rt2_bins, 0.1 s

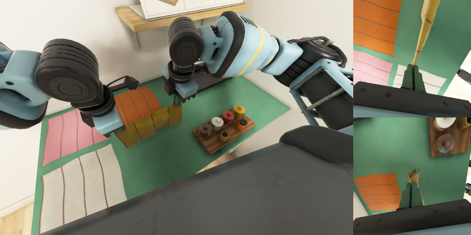R 474 -120 164, 11 4 -99, -96 -26 -12, 2. L 430 82 166, 13 3 -99, -96 -23 -13, 2. Base. Head -19 54. Camera 197 -24 480, 55 -19 -81, -32 -95 0

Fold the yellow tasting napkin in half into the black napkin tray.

0 141 125 128 130 120 131 248 138 124 128 130 120 130 248 128 128 128 128 128
